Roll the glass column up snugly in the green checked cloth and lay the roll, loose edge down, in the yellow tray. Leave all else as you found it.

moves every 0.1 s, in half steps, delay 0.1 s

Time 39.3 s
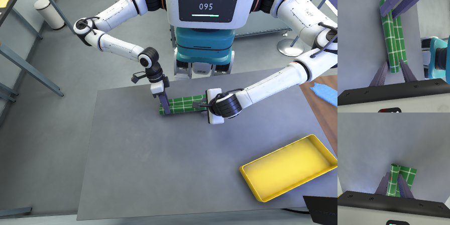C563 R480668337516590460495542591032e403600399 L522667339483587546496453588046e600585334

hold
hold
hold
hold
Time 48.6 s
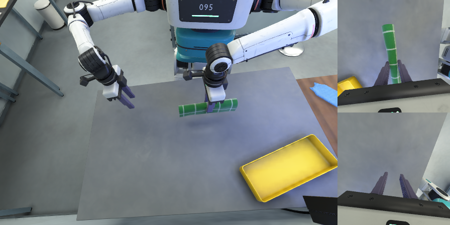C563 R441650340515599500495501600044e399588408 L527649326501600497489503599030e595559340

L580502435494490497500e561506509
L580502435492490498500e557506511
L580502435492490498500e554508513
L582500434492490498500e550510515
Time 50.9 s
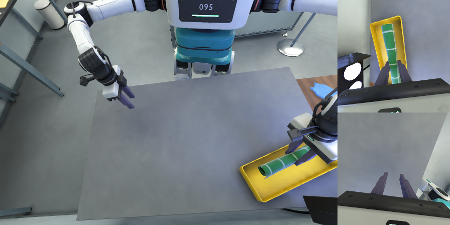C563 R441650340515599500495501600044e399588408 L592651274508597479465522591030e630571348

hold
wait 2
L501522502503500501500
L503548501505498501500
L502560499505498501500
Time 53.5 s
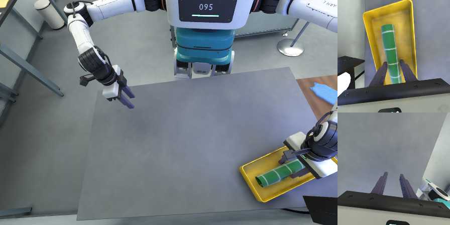C563 R441650340515599500495501600044e399588408 L595669267507598483464518591048e624581342

L498460508
L495438519
L496430537
L498428552
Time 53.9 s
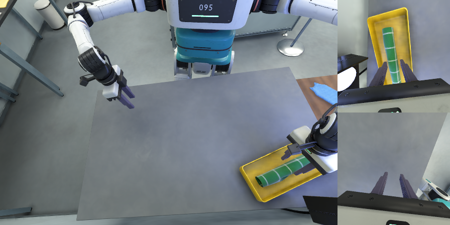C563 R441650340515599500495501600044e399588408 L594659271506598483464518591048e626577344

L499426566
L499434566
L498450552
L499470533
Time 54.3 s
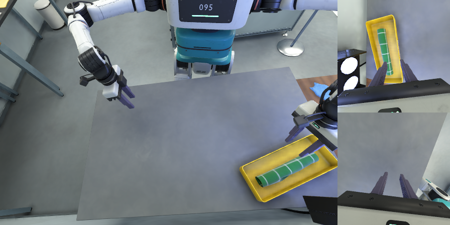C563 R441650340515599500495501600044e399588408 L593644284506598482464519591048e635570353

L499488514
hold
hold
hold
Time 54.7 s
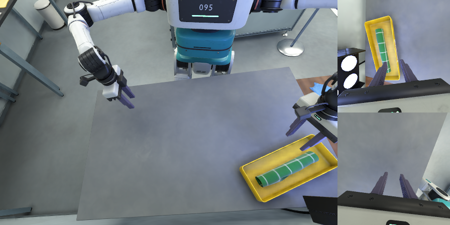C563 R441650340515599500495501600044e399588408 L593641287507598483464518591048e638568355

hold
hold
hold
hold
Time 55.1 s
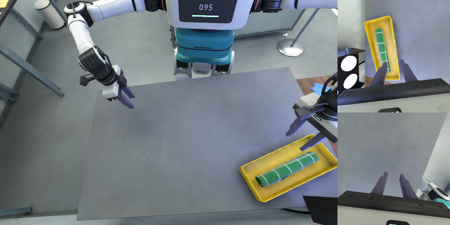C563 R441650340515599500495501600044e399588408 L593641287507598483464518591048e637568355

hold
hold
hold
hold
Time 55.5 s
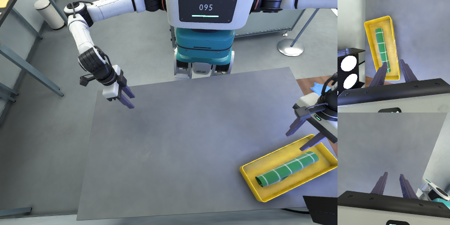C563 R441650340515599500495501600044e399588408 L593641287507598483464518591048e637568355

done
